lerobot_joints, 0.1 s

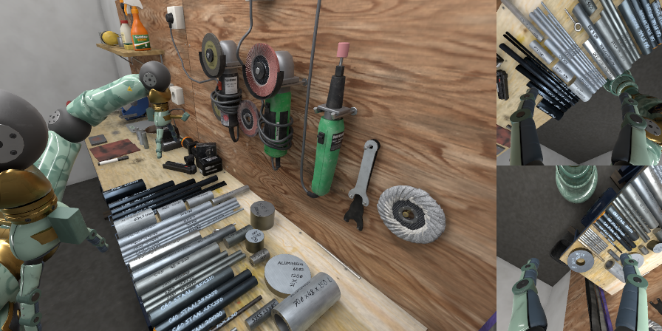R joints 148 6 -100 56 137 -114 -34, 360 8 344, 0 0 -100, 0 100 0, 83, tips 0 -50 96, 0 49 97. L joints 12 131 9 75 -52 112 -96, 278 416 307, 0 0 -100, 0 -100 0, 83, tips 0 50 96, 0 -49 97. Torso joints 324. Camera 578 -135 586, -14 86 -50, 99 15 -1
{"right_j1.pos": 147.6, "right_j2.pos": 5.6, "right_j3.pos": -100.5, "right_j4.pos": 56.3, "right_j5.pos": 137.0, "right_j6.pos": -113.6, "right_j7.pos": -33.7, "right_grip.pos": 100, "right_thumb_x.pos": 0.0, "right_thumb_y.pos": -49.5, "right_thumb_z.pos": 96.4, "right_index_x.pos": 0.0, "right_index_y.pos": 49.0, "right_index_z.pos": 96.9, "left_j1.pos": 12.2, "left_j2.pos": 130.9, "left_j3.pos": 8.6, "left_j4.pos": 75.4, "left_j5.pos": -51.7, "left_j6.pos": 112.2, "left_j7.pos": -95.9, "left_grip.pos": 100, "left_thumb_x.pos": 0.0, "left_thumb_y.pos": 49.6, "left_thumb_z.pos": 96.4, "left_index_x.pos": 0.0, "left_index_y.pos": -49.3, "left_index_z.pos": 96.7, "t1.pos": 324.2}

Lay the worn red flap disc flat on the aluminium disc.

{"right_j1.pos": 148.8, "right_j2.pos": 5.3, "right_j3.pos": -99.7, "right_j4.pos": 55.7, "right_j5.pos": 137.1, "right_j6.pos": -114.6, "right_j7.pos": -33.3, "right_grip.pos": 100, "right_thumb_x.pos": 0.0, "right_thumb_y.pos": -49.5, "right_thumb_z.pos": 96.5, "right_index_x.pos": 0.0, "right_index_y.pos": 49.0, "right_index_z.pos": 96.9, "left_j1.pos": 13.3, "left_j2.pos": 130.8, "left_j3.pos": 9.6, "left_j4.pos": 74.8, "left_j5.pos": -52.0, "left_j6.pos": 113.5, "left_j7.pos": -95.8, "left_grip.pos": 100, "left_thumb_x.pos": 0.0, "left_thumb_y.pos": 49.7, "left_thumb_z.pos": 96.4, "left_index_x.pos": 0.0, "left_index_y.pos": -49.3, "left_index_z.pos": 96.7, "t1.pos": 300.0}
